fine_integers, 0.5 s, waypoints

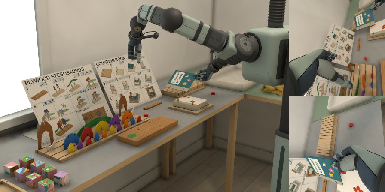R 611 -97 159, 76 60 -27, 22 -61 -76, 0, tips 12 34 104, 19 44 105, 3 44 105, -8 36 47. L 530 372 325, 0 0 -100, -91 41 1, 81, tips 13 10 103, 18 -89 104, 3 -89 105, -11 -90 102. Base. Camera -914 1408 694, 76 -57 -30, -60 -80 0
61133,-9657,15918,-19733,2373,-10673,0,1150,3408,10410,1866,4447,10520,307,4391,10507,-811,3570,4686,53021,37218,32501,17080,-26347,-97,8060,1261,1028,10332,1775,-8899,10427,336,-8949,10526,-1056,-9013,10209,0,0,0

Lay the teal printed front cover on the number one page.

52097,-7923,11984,-15825,4472,-7781,0,1306,5405,9514,1761,3431,10077,416,3519,9981,-809,3573,4678,53012,37193,32516,17088,-26354,-120,8060,1259,1028,10332,1776,-8899,10427,336,-8949,10526,-1057,-9013,10209,5,-10,1
